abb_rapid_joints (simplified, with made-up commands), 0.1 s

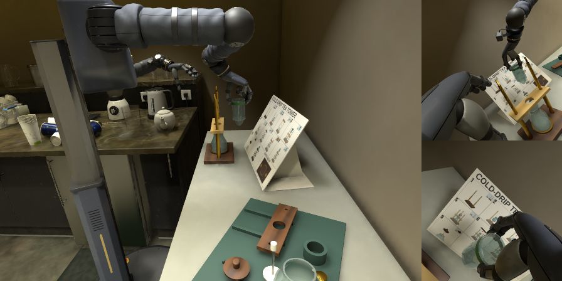R joints 87 26 -106 110 44 -82 105, 528 -67 1130, 1 0 -100, 98 -21 1, 49, tips 15 15 124, 24 78 125, 6 79 125, -10 43 56, -22 41 51. L joints -17 48 19 120 108 -59 -47, 405 256 1190, 20 -52 -83, -53 65 -54, 96, tips 15 12 123, 21 -106 124, 4 -106 125, -13 -107 122, -28 -104 102. Torso joints 928. Camera 27 -992 1383, 34 86 -37, 92 -39 -7
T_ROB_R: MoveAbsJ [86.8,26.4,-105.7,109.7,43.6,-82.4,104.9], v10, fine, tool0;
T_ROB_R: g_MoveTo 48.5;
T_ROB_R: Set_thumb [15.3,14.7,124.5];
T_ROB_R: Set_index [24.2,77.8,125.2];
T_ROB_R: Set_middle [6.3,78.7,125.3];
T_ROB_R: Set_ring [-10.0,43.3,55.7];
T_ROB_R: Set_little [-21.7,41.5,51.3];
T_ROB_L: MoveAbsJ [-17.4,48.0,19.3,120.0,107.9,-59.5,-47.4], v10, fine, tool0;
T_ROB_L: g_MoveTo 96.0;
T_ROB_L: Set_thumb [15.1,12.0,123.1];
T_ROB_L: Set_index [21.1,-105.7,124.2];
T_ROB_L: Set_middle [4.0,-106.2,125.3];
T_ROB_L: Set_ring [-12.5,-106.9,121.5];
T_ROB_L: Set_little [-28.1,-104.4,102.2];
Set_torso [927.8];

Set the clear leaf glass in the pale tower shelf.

T_ROB_R: MoveAbsJ [87.6,19.0,-104.5,108.3,45.3,-85.1,106.7], v400, fine, tool0;
T_ROB_R: g_MoveTo 33.9;
T_ROB_R: Set_thumb [17.3,36.5,120.4];
T_ROB_R: Set_index [22.8,66.7,123.6];
T_ROB_R: Set_middle [6.1,66.4,122.5];
T_ROB_R: Set_ring [-10.2,43.6,55.4];
T_ROB_R: Set_little [-21.0,40.6,52.0];
T_ROB_L: MoveAbsJ [-17.4,48.2,19.7,120.3,108.1,-59.5,-46.9], v40, fine, tool0;
Set_torso [924.6];
